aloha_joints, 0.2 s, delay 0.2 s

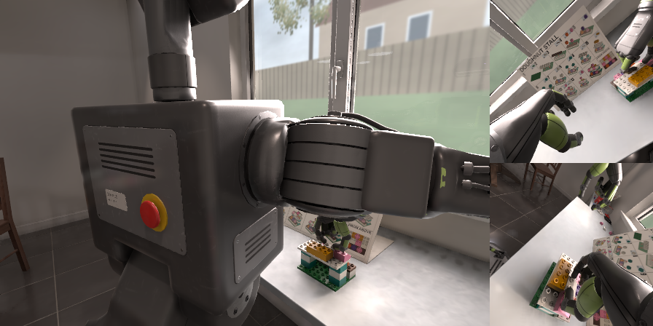R joints 73 57 -93 116 83 -42 -14, 398 -132 850, -1 1 -100, 35 94 0, 11, tips 18 29 107, 18 64 108, 6 44 66, -10 42 59, -22 41 53. L joints 74 48 -78 133 50 -81 64, 404 104 947, 0 0 -100, -94 34 0, 40, tips 15 -19 125, 24 -74 126, 6 -74 125, -10 -40 66, -21 -39 59. Torso joints 406. Base. Camera -236 -300 1234, 80 56 -22, 56 -82 -3
[1.299, 0.836, -1.358, 2.329, 0.868, -1.412, 1.124, 0.42, 0.015, -0.019, 0.125, 0.024, -0.074, 0.126, 0.006, -0.074, 0.125, -0.010, -0.040, 0.066, -0.021, -0.039, 0.059, 1.270, 1.003, -1.618, 2.028, 1.442, -0.739, -0.238, 0.11, 0.018, 0.029, 0.107, 0.018, 0.064, 0.108, 0.006, 0.044, 0.066, -0.010, 0.042, 0.059, -0.022, 0.041, 0.053, 0.406, 0.000, 0.000, 0.000]

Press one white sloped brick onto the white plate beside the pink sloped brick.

[1.299, 0.836, -1.359, 2.328, 0.868, -1.412, 1.123, 0.42, 0.015, -0.019, 0.125, 0.024, -0.074, 0.126, 0.006, -0.074, 0.125, -0.010, -0.040, 0.066, -0.021, -0.039, 0.059, 1.265, 1.003, -1.619, 2.032, 1.433, -0.736, -0.231, 0.00, 0.018, 0.032, 0.106, 0.019, 0.060, 0.106, 0.006, 0.044, 0.066, -0.010, 0.042, 0.059, -0.022, 0.041, 0.053, 0.406, 0.000, 0.000, 0.000]
